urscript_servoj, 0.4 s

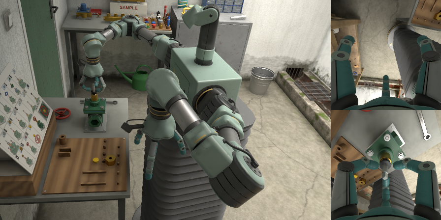R joints 102 72 -103 120 -121 104 5, 393 -373 194, 0 0 -100, -99 -17 0, 36, tips 0 -26 133, 23 13 133, -23 13 133. L joints 120 68 -81 136 -104 134 -36, 278 298 366, 0 0 -100, 50 -87 0, 142, tips 0 82 147, 71 -41 147, -71 -41 147. Torso joints 408. Base. Camera 487 890 967, -29 -77 -57, -95 29 9
servoj([1.7788, 1.2603, -1.8016, 2.0918, -2.1116, 1.8230, 0.0821]) # right
rq_move(190) # right
set_thumb([0.000, -0.026, 0.133]) # right
set_index([0.023, 0.013, 0.133]) # right
set_middle([-0.023, 0.013, 0.133]) # right
servoj([2.0933, 1.1874, -1.4124, 2.3818, -1.8239, 2.3432, -0.6234]) # left
rq_move(0) # left
set_thumb([0.000, 0.082, 0.147]) # left
set_index([0.071, -0.041, 0.147]) # left
set_middle([-0.071, -0.041, 0.147]) # left
set_torso([0.408])
set_base([0.000, 0.000, 0.0000])

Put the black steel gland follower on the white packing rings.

servoj([1.7694, 1.2575, -1.8035, 2.0851, -2.1131, 1.8126, 0.0840]) # right
rq_move(210) # right
set_thumb([0.000, -0.023, 0.132]) # right
set_index([0.020, 0.012, 0.132]) # right
set_middle([-0.020, 0.012, 0.132]) # right
set_base([0.000, 0.000, -0.0001])
